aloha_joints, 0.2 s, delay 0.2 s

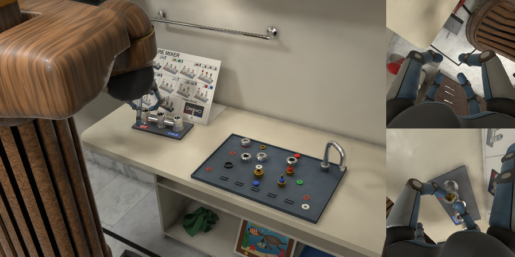R joints -52 71 91 41 -77 -75 81, 762 169 75, 0 0 -100, 30 -96 0, 32, tips 0 -26 163, 142 0 161, 0 26 163, -143 0 160. L joints 76 77 -96 142 77 -97 140, 436 300 275, 0 0 -100, -26 -96 0, 60, tips 0 40 179, 39 0 179, 0 -40 179, -40 0 179. Torso joints 410. Base. Camera -692 -786 1067, 75 37 -54, 40 -91 -6
[1.329, 1.340, -1.674, 2.476, 1.339, -1.691, 2.448, 0.31, 0.000, 0.040, 0.179, 0.039, 0.000, 0.179, 0.000, -0.040, 0.179, -0.040, 0.000, 0.179, -0.907, 1.231, 1.591, 0.723, -1.351, -1.302, 1.420, 0.16, 0.000, -0.026, 0.163, 0.142, 0.000, 0.161, 0.000, 0.026, 0.163, -0.143, 0.000, 0.160, 0.410, 0.000, 0.000, 0.000]

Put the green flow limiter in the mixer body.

[1.329, 1.340, -1.674, 2.476, 1.339, -1.690, 2.448, 0.31, 0.000, 0.040, 0.179, 0.040, 0.000, 0.179, 0.000, -0.040, 0.179, -0.040, 0.000, 0.179, -0.908, 1.234, 1.589, 0.725, -1.351, -1.306, 1.415, 0.17, 0.000, -0.026, 0.163, 0.146, 0.000, 0.157, 0.000, 0.026, 0.163, -0.145, 0.000, 0.159, 0.410, 0.000, 0.000, 0.000]
